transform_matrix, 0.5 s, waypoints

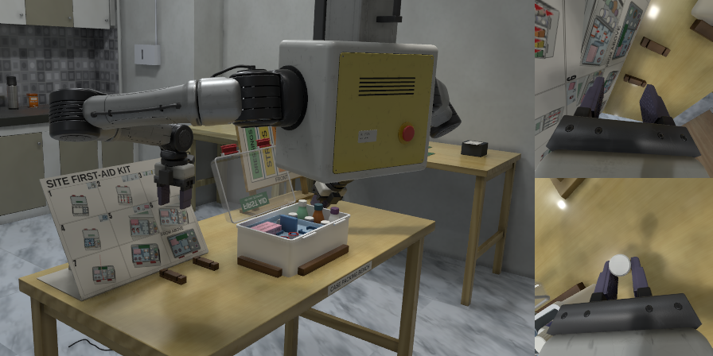R 483 -314 80, 58 5 -82, -8 -99 -12, 24. L 420 234 178, 0 0 -100, -87 -50 0, 57. Base. Camera -896 827 588, 81 -54 -23, -55 -83 3
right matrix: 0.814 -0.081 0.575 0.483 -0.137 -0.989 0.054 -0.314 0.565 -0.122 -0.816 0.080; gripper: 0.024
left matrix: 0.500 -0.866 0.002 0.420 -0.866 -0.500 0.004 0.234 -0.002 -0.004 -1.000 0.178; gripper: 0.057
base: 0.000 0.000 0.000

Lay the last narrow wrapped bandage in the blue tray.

right matrix: 0.859 -0.467 0.210 0.450 -0.504 -0.843 0.189 -0.262 0.089 -0.268 -0.959 0.170; gripper: 0.000
left matrix: 0.500 -0.866 0.002 0.420 -0.866 -0.500 0.004 0.234 -0.003 -0.004 -1.000 0.178
